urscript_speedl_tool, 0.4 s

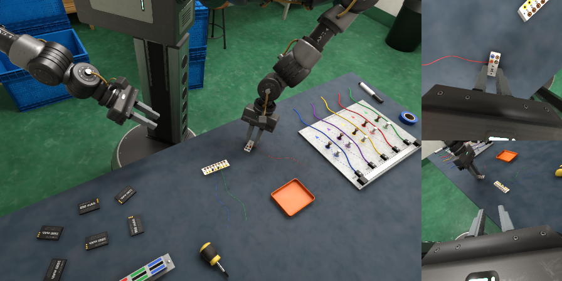R -124 577 551, 82 57 -6, -7 0 -100, 30. L 196 704 598, -13 97 -23, -88 0 48, 19. Camera 1502, 6 76 64, 100 -8 0

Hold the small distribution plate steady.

speedl(in_tool([0.000, 0.001, 0.001, 0.00, 0.00, 0.00]), a=5) # right
rq_move(223) # right
speedl(in_tool([0.063, 0.050, -0.047, -0.10, 0.00, 0.36]), a=5) # left
rq_move(255) # left
